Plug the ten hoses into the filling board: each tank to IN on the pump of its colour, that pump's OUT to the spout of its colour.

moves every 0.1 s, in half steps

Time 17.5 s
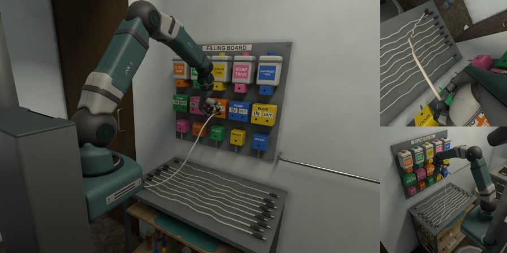C516 R531561494569572495439562549000t517535608i520549607m506545562e464472418

R498528536498492502500
hold
Rt502515491i503488492
Rt501510494i501492495
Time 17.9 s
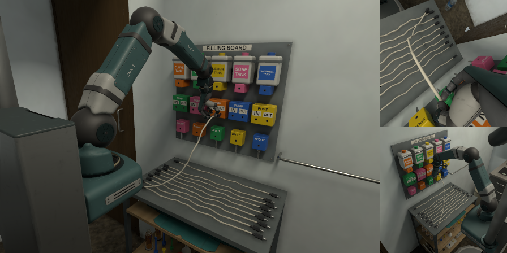C516 R531563497569572496438563547000t517534608i520549607m506545562e466475422

Rt501510495
hold
hold
hold
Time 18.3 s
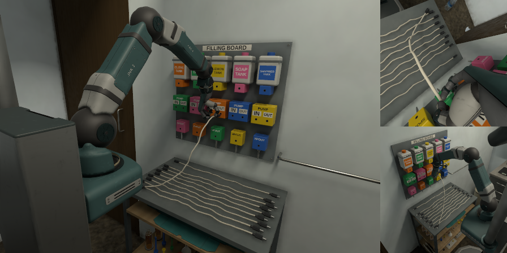C516 R531563497569572496438563547000t517534608i521549607m506545562e466475422

R500500500
hold
hold
hold
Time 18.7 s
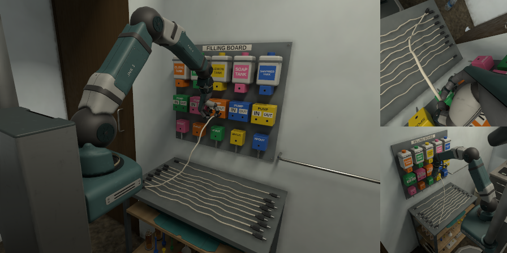C516 R531563497569572496438563547000t517534608i521549607m506545562e466475422

hold
R502498502501490496500
R501498504502482492500
R503498505502486492500
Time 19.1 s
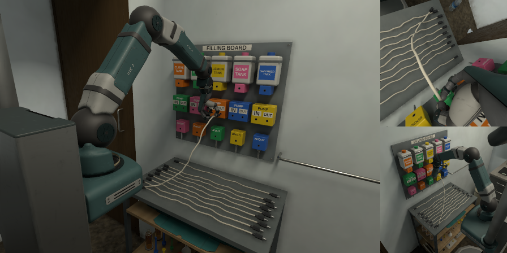C516 R531563498572569502437565543000t517534608i521549607m506545562e465474421

R503498505
R505500505
R505500507
R506500510
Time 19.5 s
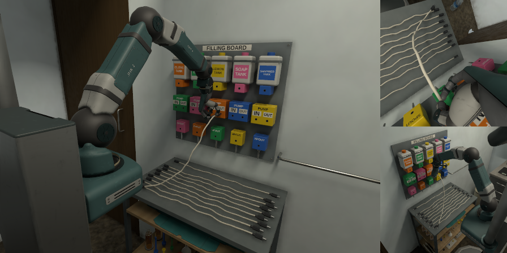C516 R532563499572569503437565542000t517534608i521549607m506545562e465474422

R506500511
R505500507
hold
Rt501511494
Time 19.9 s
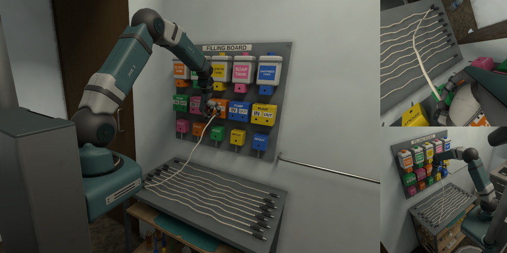C516 R533562500572569503437565542000t517534608i521549607m506545562e466475423

Rt501510494
hold
hold
R503502503494504507500
R509504508489510512500
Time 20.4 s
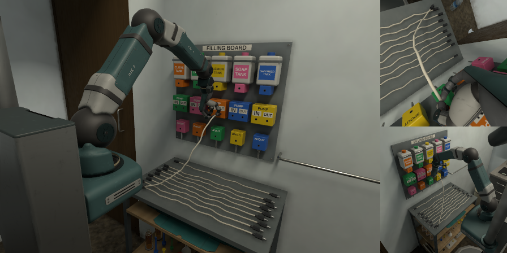C516 R533563500571570501436565542000t518534608i521549607m506545562e467476424

R516506520492508510500
R520504529t501512494i501491495
R518502529t501513493i501490494
R517500526t501512494i501491495m500500501
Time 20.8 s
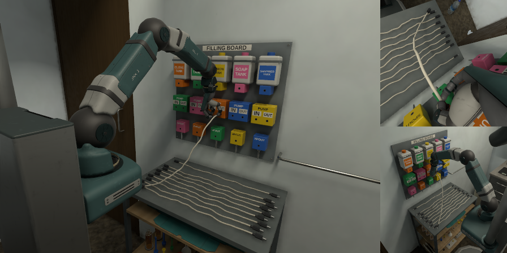C516 R535563503568573495435563542000t517534607i520549607m506545562e470481428

R517504524500500500500t501510495i501493496m500499502
R517504524t501507497i501495498m500499503
R517504526t500506498i500496499m500499504
R514502528t500507498m500499504
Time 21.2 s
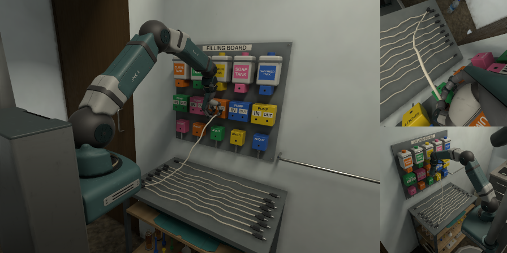C516 R536563504568573495435563542000t519534607i521549606m506544566e471482430

R516502528t499507497i500495498
R519498527t499508497m500500502
R516500520t499509497i501494498
R510500512t499509496
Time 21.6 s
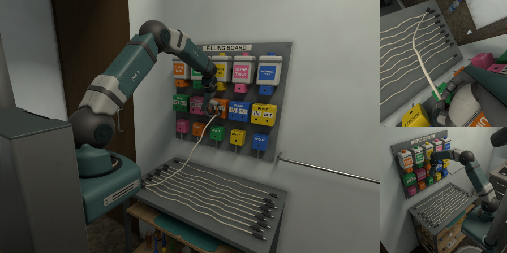C516 R536563504568573495435563542000t519534607i520549606m507543569e471482429

R505500505i501493497
R502502500t499506498i500496499
R502500500
Rt499507497m500500501
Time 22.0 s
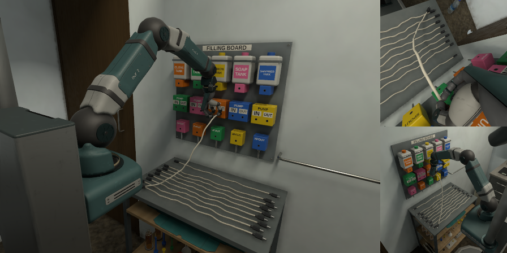C516 R535563503569573496435564542000t519534608i520549607m507544569e470480428

Rt499508496i501495497
R503502505i501494497
R503502503t499509496m500500499
Rt500509496
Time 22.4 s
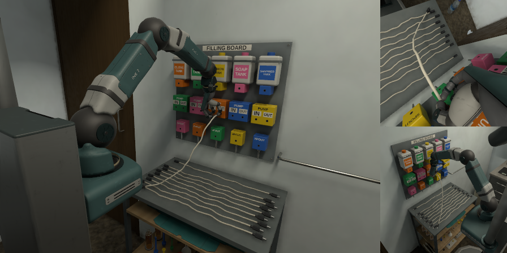C516 R535563503568573496435564542000t519534607i520549607m507544569e470480428

Rt499506496i499498498m500500501
R503502505t499502498i498506500m500500504
Rt499498499i498512501m500500505
Ri498512502
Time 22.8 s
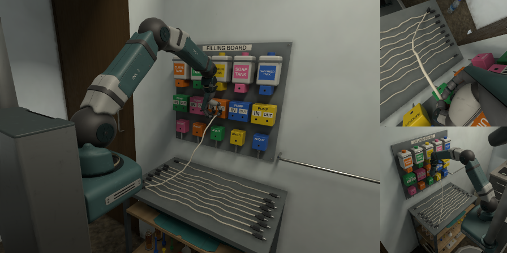C516 R536563503568573496435564542000t519534606i519555607m507543572e470480428

Rt498497500
hold
Ri500500499
R498498498i500499500
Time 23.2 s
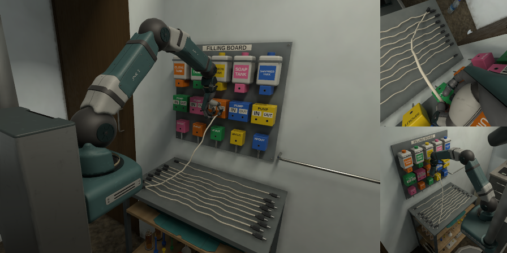C516 R536563503568573495435564542007t517531606i518563608m507544574e470481428

R485486493
R468470485500498500500
R458452466500502502500t500501500
R456438448502510502500
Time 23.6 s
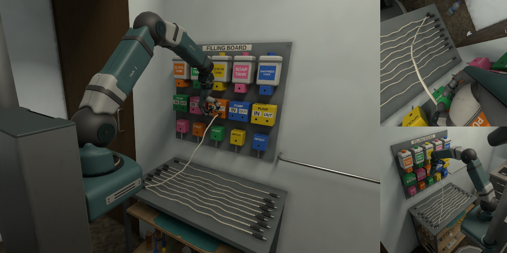C516 R531559501568573496435563542007t517531606i518562608m507543574e466476424

R461432434503516503500
R465430427503520505500
R461434424503526507500
R456440427505530507500
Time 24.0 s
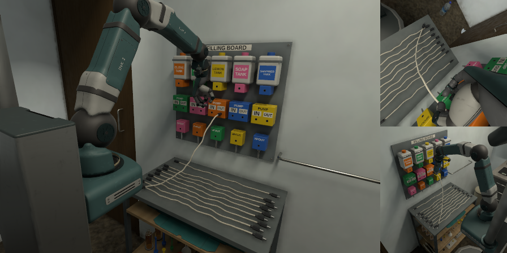C516 R522544485565575488440560552006t517532606i518562608m507543574e456466409

R446454435505532507500
R440470444506536510500
R434484455506536511500
R433492461506536511500
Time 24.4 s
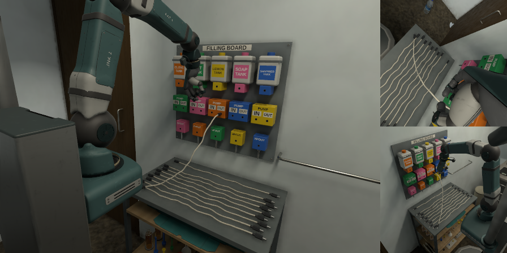C516 R511537474558579479450555567006t517532606i518562608m507543574e447461396

R432494465506536511500
R430494464506536511500
R428494462506536511500
R428494464508534510500
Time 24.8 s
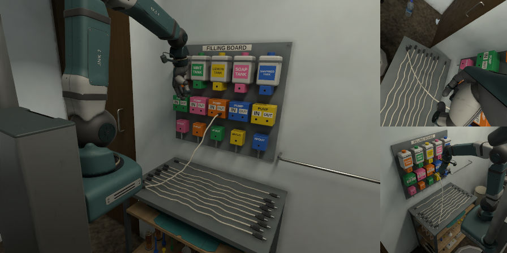C516 R496536466545584469465548580006t517532606i518562608m507543574e439459386

R430500466508534510500
R433508471508534512500
R442522483506536511500
R449536497508536512500
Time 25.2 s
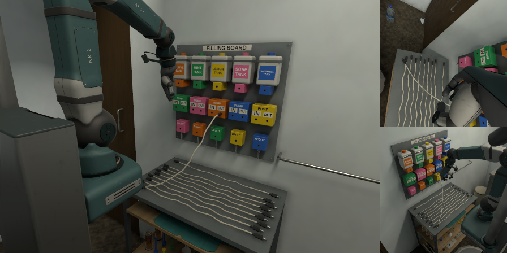C516 R480538459528589465485540590006t517532606i518562608m507543574e433459376

R456552507508534512500
R459560512508534512500
R462564514510534512500
R464564517510534510500
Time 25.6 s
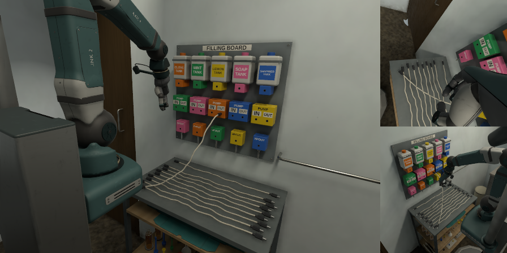C516 R472550460512593465505535594006t517532606i518562608m507543574e434459376

R464566515510534512500
R464566515510534512500
R464564515510534512500
R462564514510534512500
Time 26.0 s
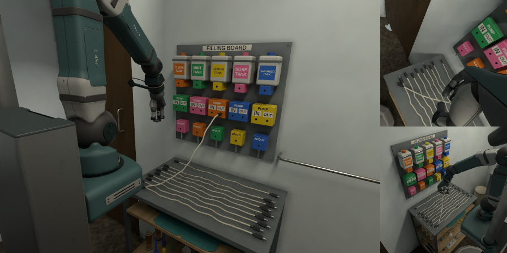C516 R464564464495595470526530592006t517532606i518562608m507543574e436459381

R463564512510534512500
R463566512509534514500
R463568512509534514500
R465568513509532514500
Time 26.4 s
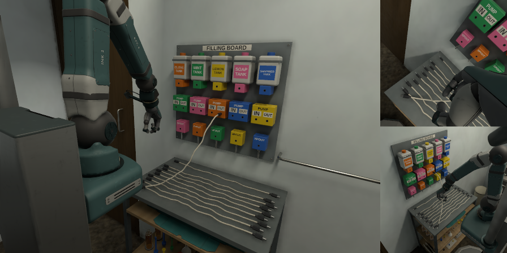C516 R456577467479596479545528585006t517532606i518562608m507543574e439459389

R465566513509532514500
R467562511509530514500
R476540507506520510500
hold
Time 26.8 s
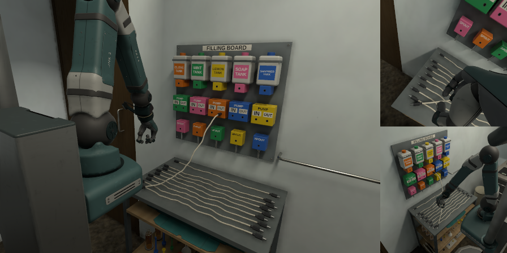C516 R449589469467594490558528576006t517532606i518562608m507543574e441461400

hold
hold
R501536506501494496500t500496500i499504500
R501576513501488494500
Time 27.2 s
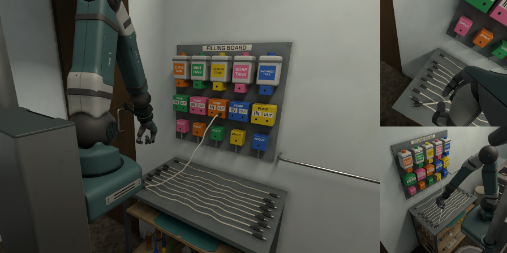C516 R449592470468594490557528577007t517531606i518563608m507543574e442462403

R502602517504484493500
R502608517504482491500
R503612515504480491500
R503612515504480491500
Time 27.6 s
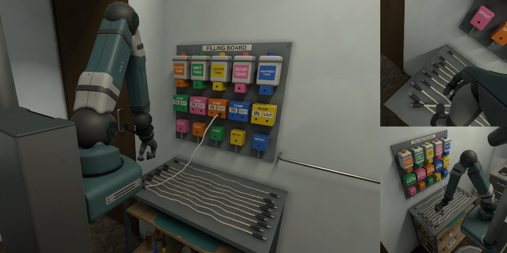C516 R450614473475596488548523584012t517528606i517566608m507544574e447473428

R502614517504482491500
R503612515506482491500
R503598513506484491500
R504578511504486493500
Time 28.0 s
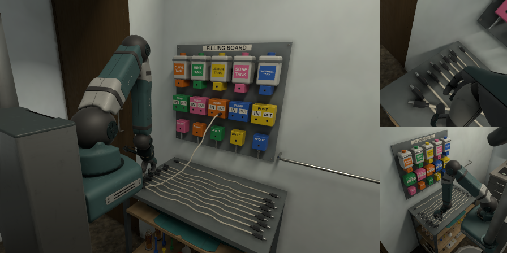C516 R450635476482598488540519590012t517528606i517566608m507544574e450493449

R503546507
hold
hold
R500498498
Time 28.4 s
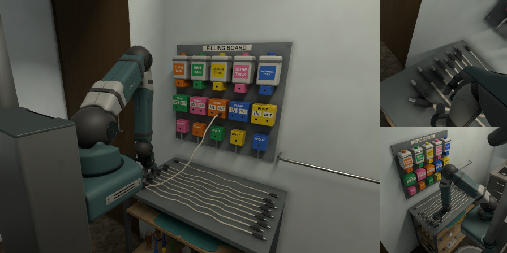C516 R451643477485598488536517592012t517528606i517566608m507544574e451499452

hold
hold
R497516497500498500500
R491532494
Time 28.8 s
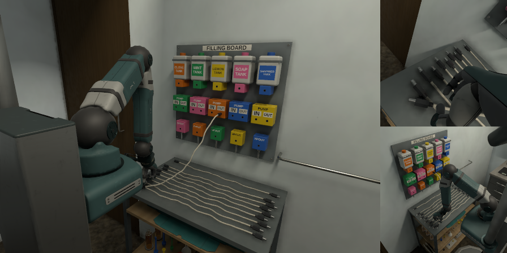C516 R450644477485598488536517592012t517528606i517566608m507544574e451500453

R493534492
R495526493
R499514496
hold
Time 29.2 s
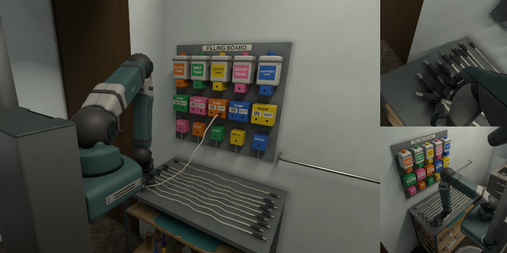C516 R449649476485598488535517592012t517528606i517566608m507544574e451505456

R500502500i500500499
hold
hold
hold
Rt500505500i500496501
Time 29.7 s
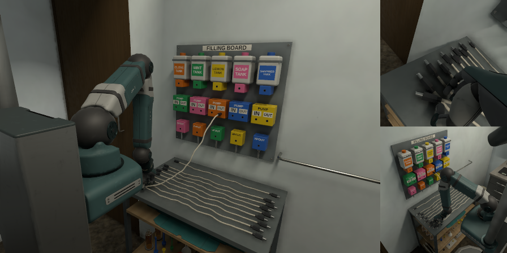C516 R449649476485598488535517592012t517528606i517566607m507544574e451505456

hold
Ri500495500
Ri501495500
Rt500501500i501495500
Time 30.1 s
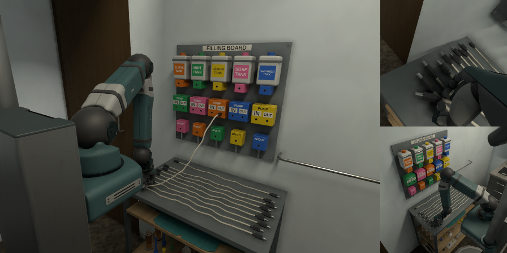C516 R449649476485598488535517592005t517533607i518561608m507543574e451505456

Rt500498500i501495500
Rt500496500i500495500
Ri500495500
Ri500495500
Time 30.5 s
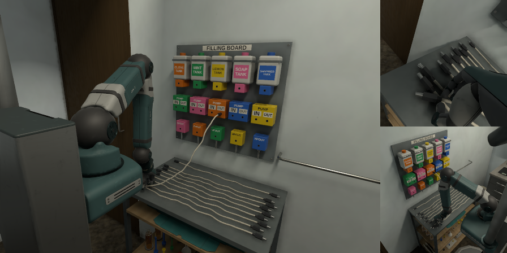C516 R449649476485598488535517592004t517530606i519555608m507543574e451505456

Ri501495499
Ri501495499
Ri501495499
Rt501505498i501497498
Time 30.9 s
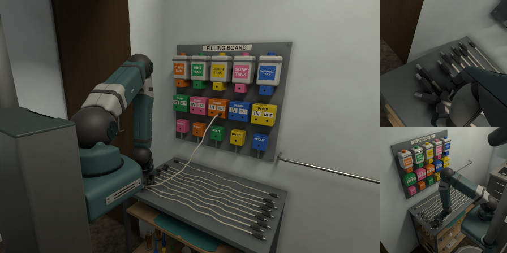C516 R449650476485598488535517592002t517529607i520549608m507543574e451505456

Rt501511496i501493495m500500497
Rt501509497
Rt501507497m500500497
R500496500t500507497i500492495m500500497
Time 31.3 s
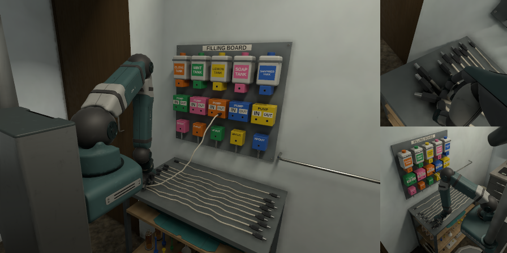C516 R449650476485598488535517592000t518534606i521550608m507544571e451505456

R498488500m500500497
R498478498m500500497
R499466496500498500500t501507496i501491494m500500497
R497452493m500500497
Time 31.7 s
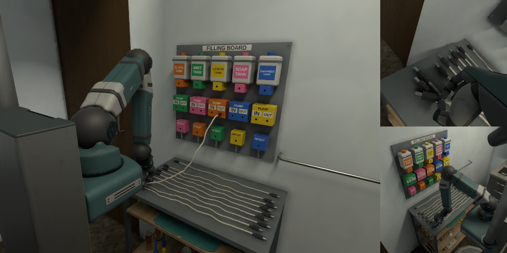C516 R449644475485598488534517592000t518534607i520551608m507544567e451501454

R495440493m500500497
R495448495m500500497
R497474497m500501498
R500494500
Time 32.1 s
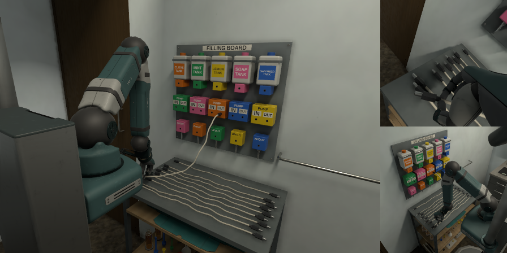C516 R448636474485598488534517592000t518534607i520551608m507544563e449492448

Rm500501499
hold
hold
hold
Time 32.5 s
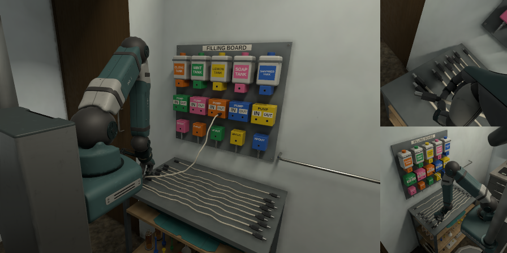C516 R448636474485598488534517592000t518534607i520551608m507545563e449492448

hold
hold
R504478499501514506500
R509456498499528512500
R511444496501534516500
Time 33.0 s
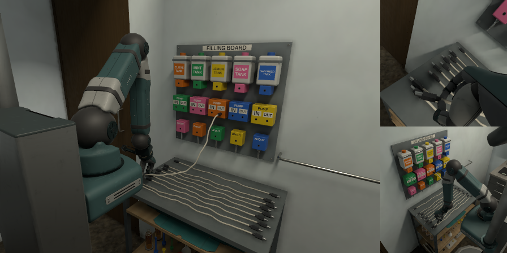C516 R449632474480597489542518589000t518534607i520551608m507545563e449488445

R511446496501534516500
R511448496499534516500
R511446496499534516500
R511446494499536516500
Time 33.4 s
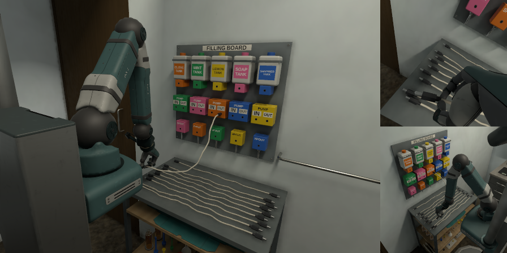C516 R450622474468595495559524578000t518534607i520551608m507545563e449478434

R511446496499536514500
R511446496499534514500
R511446496499534514500
R513444497499536514500
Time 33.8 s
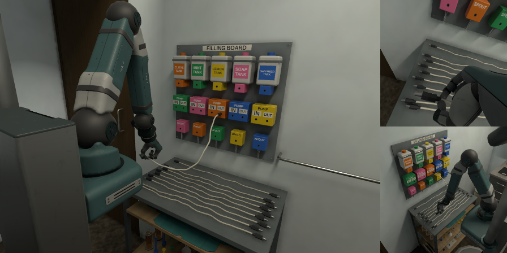C516 R452609473457590506575532558000t518534607i520551608m507545563e448470422

R515444497499536514500
R519444498499536514500
R523444499501536513500
R527442500502536511500
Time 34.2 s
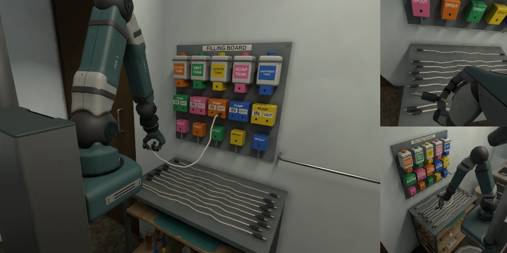C516 R456597473451585518584540537000t518534607i520551608m507545563e445464410

R529440500502536511500
R529440500504536511500
R531440500504536511500
R531440500504536511500
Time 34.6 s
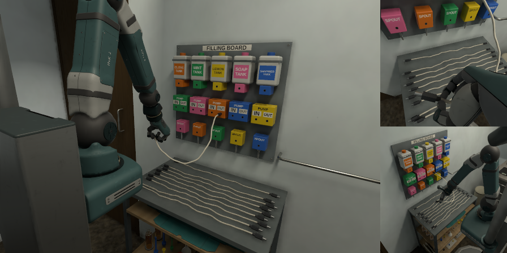C516 R461584474451581534587546515000t518534607i520551608m507545563e442460397

R531440500506534511500
R530440502506536511500
R532444505504536511500
R538452514504536511500
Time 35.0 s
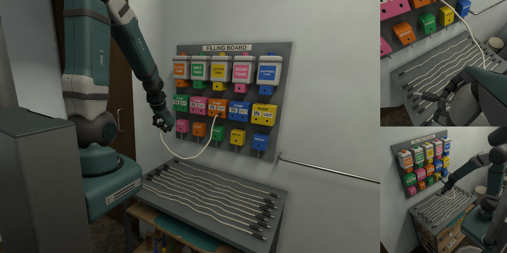C516 R468571475456575549584553494000t518534607i520551608m507545563e439459387

R544462524502536511500
R551474538501536513500
R557488551501536513500t501509495i502490493
R563508567500532510500t501510494i502488492
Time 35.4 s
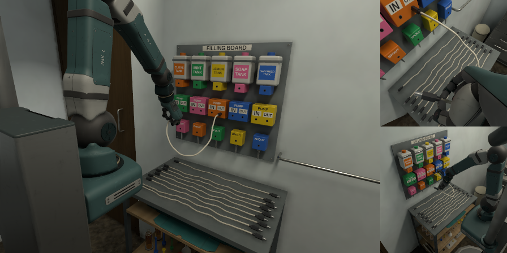C516 R476565481462571559577560477000t518534607i520551608m507545562e442459392

R568524576498526510500t502512493i503487491
R565538579496518507500t502513493i503486490
R558550580495510505500t502515492i504484489
R553562575493504503500t502515491i504484488
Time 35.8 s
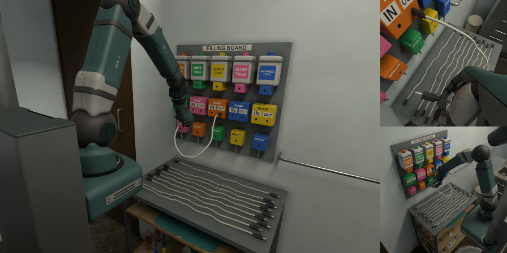C516 R491572499468571563567564462000t517534606i519550608m507545562e452466411

R548572570495502503500
R546582563498502502500t502516491
R541584556
R535578544500500500500
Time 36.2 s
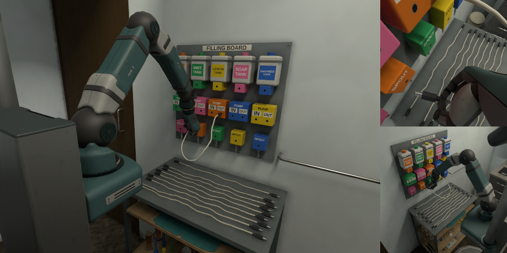C516 R500589513468572561565564459000t517534606i519550608m507545562e463478429

R527566535500500500500
R515538517
R505514505
Rt502514492i504485489
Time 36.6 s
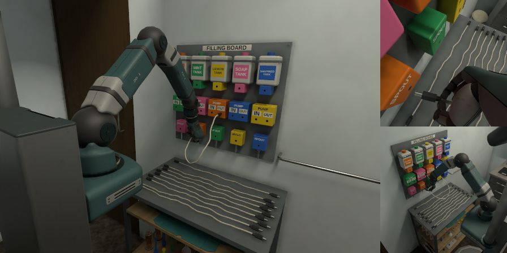C516 R504598517468572561565564459000t517534606i519550608m507545562e467485436

Rt501510495i502489493
Rt501507496i502491494
hold
hold
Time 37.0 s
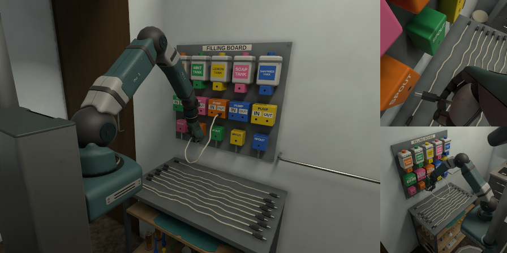C516 R504598517468572561565564459000t517534607i519550608m507545562e467485436

hold
R505502505
R512504511
R512504511
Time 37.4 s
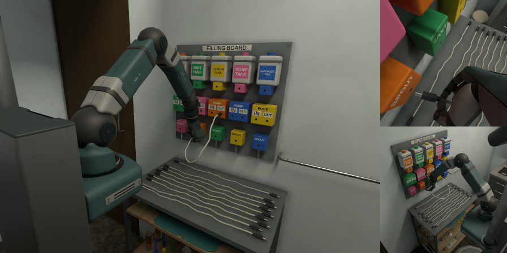C516 R505598518468572561565564459000t517534607i519550608m507545562e467486436

R507502508
R504498509
R506498510
R505500507
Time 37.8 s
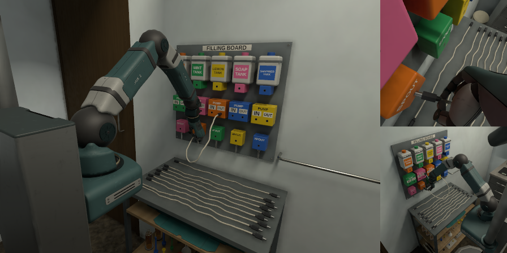C516 R506598520468572561565564459000t517534607i519550608m507545562e468488437

hold
Rt501508496i502490494
Rt501510495i502489493
Rt501507496i502491494
R502498502500502500500t501509495i502489493
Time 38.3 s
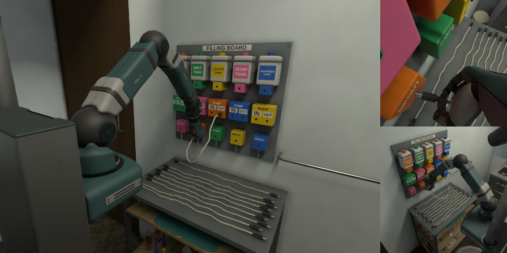C516 R507598520468572561565564459000t517534607i519551608m507545562e468488438

R497494505502504500500t501510494i502488492
R490492508506504499500t502512493i503487491
R488488510509506498500t502513492i503485489
R489488514508506500500t502515491i503484488
